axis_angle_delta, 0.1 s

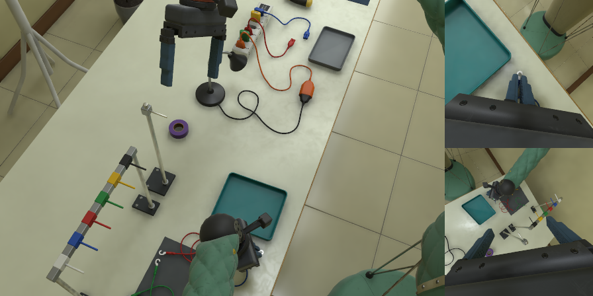R 741 -82 475, -6 58 -81, 44 74 50, 110. L 552 54 23, -36 -22 -90, -53 85 1, 6. Camera 527 398 1079, 16 -49 -86, -95 -31 0

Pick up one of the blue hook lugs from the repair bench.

right position: -0.8 1.1 -0.3; rotation: 0.78 0.26 -0.57 7.9; gripper: 10.6
left position: 0.2 0.0 3.3; rotation: -0.76 0.65 0.00 1.8; gripper: 0.5
